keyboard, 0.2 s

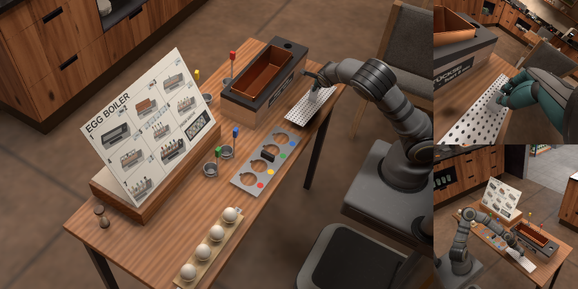R 357 1085 1183, -24 96 15, 53 0 85, 0, tips 13 32 105, 18 45 105, 3 43 106. Base. Camera 1180, 0 77 64, 100 1 0

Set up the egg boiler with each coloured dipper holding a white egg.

> a6 r41 w2
